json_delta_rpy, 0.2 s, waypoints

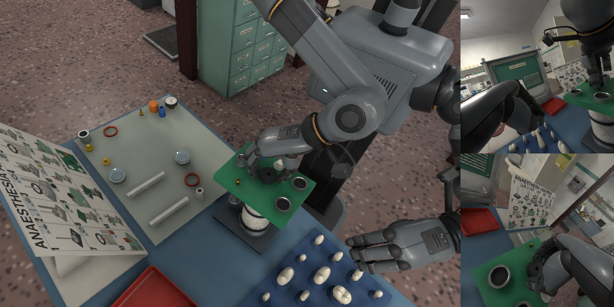R 503 -29 231, -1 0 -100, 39 -92 0, 35, tips 17 21 124, 26 72 124, 6 73 125, -13 42 57. L 529 177 235, 23 -53 -82, -84 32 -44, 0, tips 16 -38 123, 24 -49 124, 6 -50 124, -13 -51 121. Base. Camera 849 101 723, -53 -35 -77, -63 78 7

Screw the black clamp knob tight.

{"right": {"position": {"x": -0.6, "y": 0.4, "z": -0.1}, "rotation": {"roll": 0.5, "pitch": 0.1, "yaw": 14.0}, "grip": 0.51, "thumb": {"thumb_x": 0.0, "thumb_y": -9.0, "thumb_z": -1.0}, "index": {"index_x": 1.0, "index_y": 6.0, "index_z": 0.0}, "middle": {"middle_x": 0.0, "middle_y": 5.7, "middle_z": -0.1}, "ring": {"ring_x": 0.0, "ring_y": -1.0, "ring_z": 5.0}}, "left": {"position": {"x": 0.4, "y": 0.1, "z": 0.1}, "rotation": {"roll": 0.0, "pitch": -0.1, "yaw": -0.1}, "thumb": {"thumb_x": 0.2, "thumb_y": -3.0, "thumb_z": -0.8}, "index": {"index_x": 0.0, "index_y": -2.9, "index_z": 0.0}, "middle": {"middle_x": 0.0, "middle_y": 0.1, "middle_z": -0.7}, "ring": {"ring_x": -0.5, "ring_y": -0.6, "ring_z": 0.0}}, "base": {"forward": 0.1, "left": -0.1, "turn_left": 0.0}}
